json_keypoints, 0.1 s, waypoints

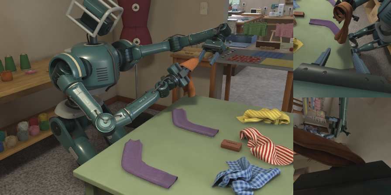R 494 176 1034, 30 85 43, -56 -21 80, 4. L 503 324 1014, -20 -68 -70, -96 27 1, 70. Base. Camera 1035 -1054 1362, -51 78 -35, 84 54 -2
{"right": {"points": [457.5, 73.8, 981.9, 500.2, 178.1, 1024.7, 487.0, 173.2, 1043.5]}, "left": {"points": [526.7, 405.9, 1098.8, 459.5, 336.5, 1014.5, 546.4, 311.7, 1014.0]}, "base": [0.0, 0.0, 0.000]}

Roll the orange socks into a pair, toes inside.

{"right": {"points": [448.3, 79.1, 978.5, 499.7, 179.6, 1020.5, 491.7, 174.3, 1038.1]}, "left": {"points": [526.8, 405.7, 1098.8, 459.6, 336.3, 1014.5, 546.5, 311.5, 1014.0]}, "base": [-0.1, -0.1, 0.000]}
